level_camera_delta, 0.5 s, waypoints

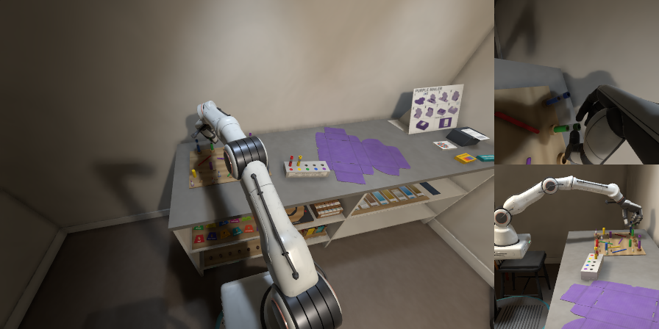R -212 629 869, 26 94 23, -69 1 72, 11, tips 24 43 154, 25 90 156, 9 62 105, -14 57 94, -30 56 85. Base. Camera 1519, 0 69 72, 100 0 0

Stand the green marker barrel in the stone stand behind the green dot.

R500508500500500500491t500505500i501491500m500500499r500500500l500500500
